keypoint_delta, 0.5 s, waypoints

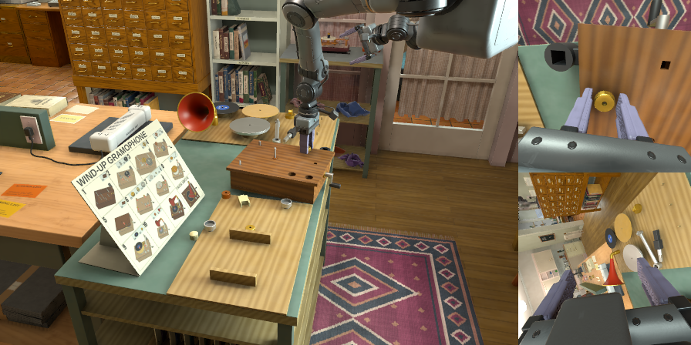R 330 408 1674, -63 47 61, 39 88 -27, 94. L 164 693 1426, 0 100 -1, -47 -1 -88, 37. Base. Camera 798, 0 49 87, 100 1 0

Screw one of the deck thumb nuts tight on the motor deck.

R500500500 L500496500516501500485500502 B500500500
